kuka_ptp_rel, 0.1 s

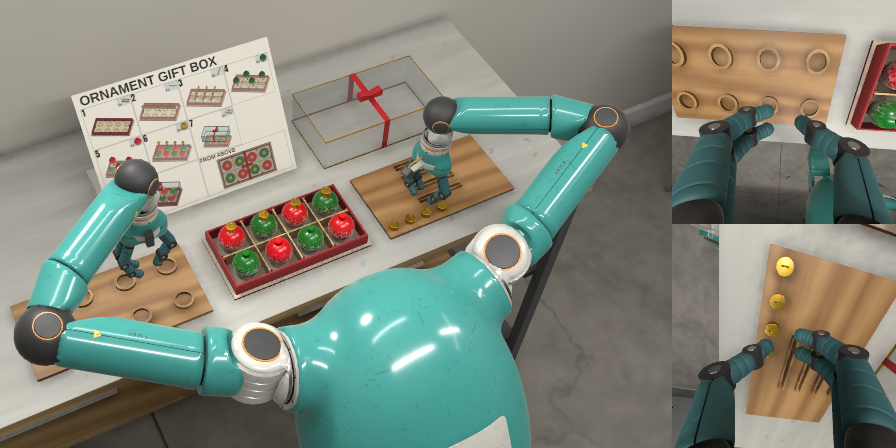R joints 138 101 -105 131 103 -79 39, 398 -298 65, 2 0 -100, 96 28 2, 23, tips 0 -21 146, 12 19 146, -12 19 147. L joints 118 95 -70 120 -72 97 -37, 430 301 132, 1 4 -100, 0 -100 -4, 23, tips 0 21 145, 12 -19 146, -12 -19 147. Torso joints 360. Base. Camera -585 524 1543, 53 -33 -79, -47 -88 5

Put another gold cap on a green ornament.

R: PTP_REL {A1 -0.58, A2 1.98, A3 -0.17, A4 0.65, A5 -0.89, A6 -0.25, A7 2.65}
R: GRIP(23.1)
L: PTP_REL {A1 -0.03, A2 0.02, A3 -0.01, A4 -0.03, A5 -0.01, A6 -0.02, A7 -0.06}
